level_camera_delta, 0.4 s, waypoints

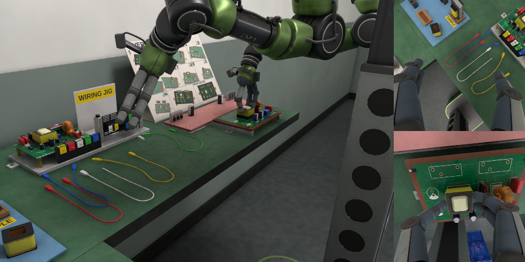R 181 351 1126, 3 100 3, 60 -4 80, 45, tips 0 -30 144, 12 32 146, -12 32 146. L -135 203 629, -48 87 -14, -18 6 98, 126, tips 0 75 145, 12 -74 147, -12 -74 147. Base. Camera 418, 1 37 93, 100 -1 0

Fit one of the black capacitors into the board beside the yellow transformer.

R497475511503478508501t500499500i500501500m500501500 L500500500 B500500500
